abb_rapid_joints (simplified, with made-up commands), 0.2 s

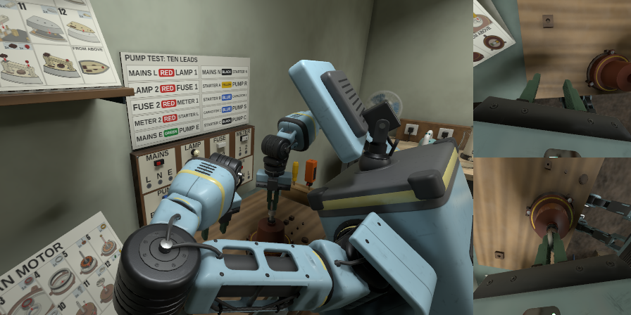R joints 153 12 -109 106 -58 72 146, 400 1 205, 0 0 -100, -89 -46 0, 8. L joints 150 62 -104 130 -81 83 52, 422 251 219, 25 -6 -97, -26 -97 0, 46. Torso joints 397. Base. Camera -31 664 651, 63 -70 -33, -74 -67 1
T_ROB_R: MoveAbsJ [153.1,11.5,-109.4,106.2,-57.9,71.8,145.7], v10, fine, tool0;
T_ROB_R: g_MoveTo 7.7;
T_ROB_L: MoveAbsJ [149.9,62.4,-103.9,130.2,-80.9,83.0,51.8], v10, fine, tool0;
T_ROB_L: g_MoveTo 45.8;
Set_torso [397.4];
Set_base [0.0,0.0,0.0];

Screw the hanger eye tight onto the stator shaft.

T_ROB_R: MoveAbsJ [154.6,11.1,-110.6,106.1,-56.4,70.8,155.2], v30, fine, tool0;
T_ROB_R: g_MoveTo 0.4;
